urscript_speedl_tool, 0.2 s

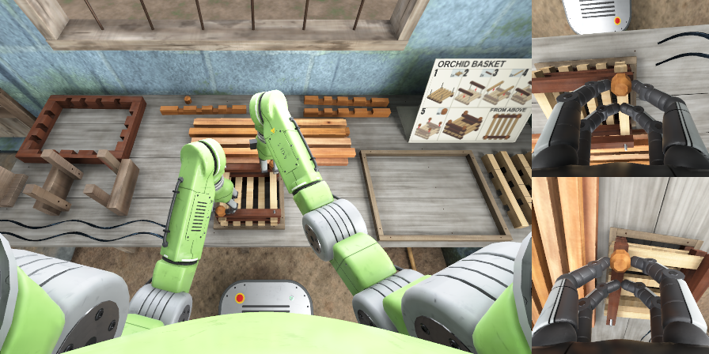R 7 695 417, 0 100 0, 16 0 -99, 25, tips 19 -20 146, 18 21 147, -18 8 142, -18 -8 143. L -132 696 276, 0 100 0, -100 0 9, 24, tips 19 21 146, 18 -20 146, -18 -7 142, -18 7 142. Base. Head 0 62. Camera 1607, 0 88 47, 100 0 0

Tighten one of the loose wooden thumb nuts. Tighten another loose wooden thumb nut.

speedl(in_tool([0.007, -0.035, -0.004, 0.00, 0.02, 2.08]), a=5) # right
rq_move(236) # right
set_thumb([0.000, 0.000, 0.000]) # right
set_index([0.000, -0.006, -0.006]) # right
set_middle([0.000, -0.007, -0.001]) # right
set_ring([0.000, 0.003, 0.003]) # right
speedl(in_tool([0.010, -0.037, 0.000, -0.01, 0.02, 2.10]), a=5) # left
rq_move(236) # left
set_thumb([0.000, 0.000, 0.000]) # left
set_index([0.000, 0.000, 0.000]) # left
set_middle([0.000, 0.000, 0.000]) # left
set_ring([0.000, 0.000, 0.000]) # left
set_base([0.000, 0.000, 0.00])
set_head([0.00, 0.00])
